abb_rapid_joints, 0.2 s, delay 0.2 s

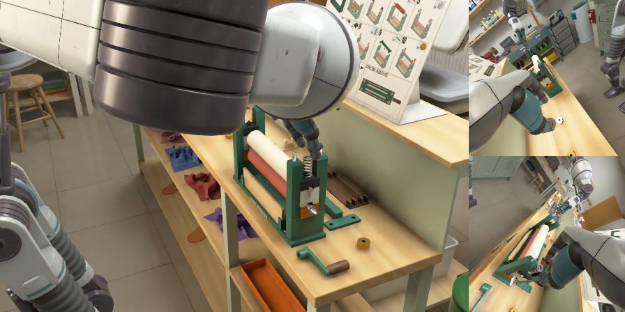R joints 106 75 -116 122 105 -33 -63, 531 -252 234, 34 3 -94, 0 100 4, 19, tips 21 30 154, 22 86 155, 9 54 92. L joints 78 66 -85 109 110 -55 -61, 541 235 186, 1 -3 -100, 2 100 -3, 25, tips 22 -26 153, 22 -90 155, 9 -54 93. Torso joints 560. Base. Camera 77 -1001 672, 32 82 -47, 92 -38 -4
T_ROB_R: MoveAbsJ [106.3,74.7,-116.4,122.0,104.5,-33.2,-63.3], vmax, fine, tool0;
T_ROB_R: g_MoveTo 19.1;
T_ROB_R: Set_thumb [21.5,30.4,153.5];
T_ROB_R: Set_index [22.4,85.9,155.5];
T_ROB_R: Set_middle [8.8,54.0,91.7];
T_ROB_L: MoveAbsJ [77.8,65.5,-85.3,108.7,110.5,-55.2,-61.1], vmax, fine, tool0;
T_ROB_L: g_MoveTo 25.5;
T_ROB_L: Set_thumb [21.5,-26.4,153.3];
T_ROB_L: Set_index [22.1,-90.3,154.7];
T_ROB_L: Set_middle [8.6,-54.3,92.9];
Set_torso [559.6];
Set_base [0.0,0.0,0.0];

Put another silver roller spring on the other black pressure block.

T_ROB_R: MoveAbsJ [106.1,74.6,-116.4,121.9,104.6,-33.2,-63.4], vmax, fine, tool0;
T_ROB_R: g_MoveTo 18.7;
T_ROB_R: Set_thumb [21.7,29.8,153.5];
T_ROB_R: Set_index [22.4,84.9,154.5];
T_ROB_R: Set_middle [8.0,54.1,93.2];
T_ROB_L: MoveAbsJ [74.5,69.5,-85.4,104.4,113.3,-55.0,-68.6], vmax, fine, tool0;
T_ROB_L: g_MoveTo 20.3;
T_ROB_L: Set_thumb [21.6,-30.3,152.8];
T_ROB_L: Set_index [22.1,-86.0,154.6];
T_ROB_L: Set_middle [8.6,-54.3,93.5];
Set_base [0.0,-0.1,0.0];
